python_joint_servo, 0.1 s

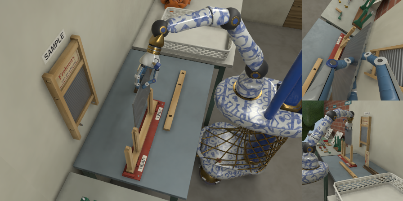R joints 3 31 44 68 8 60 30, 555 360 405, 13 63 -77, 99 -6 12, 18, tips 0 -3 143, 21 13 148, -20 12 147. Torso joints 574. Base. Camera 302 1061 1291, 18 -57 -80, -96 -28 -1
arm.servo_j([0.046, 0.541, 0.767, 1.178, 0.142, 1.053, 0.522])
arm.gripper.move(0.018)
arm.move_thumb(0.000, -0.003, 0.143)
arm.move_index(0.021, 0.013, 0.148)
arm.move_middle(-0.020, 0.012, 0.147)
torso.move(0.574)
base.move(0.000, 0.000, 0.000)

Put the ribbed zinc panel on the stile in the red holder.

arm.servo_j([0.054, 0.537, 0.769, 1.202, 0.146, 1.034, 0.515])
arm.gripper.move(0.015)
arm.move_thumb(0.000, 0.015, 0.131)
arm.move_index(0.017, -0.001, 0.143)
arm.move_middle(-0.014, -0.001, 0.142)
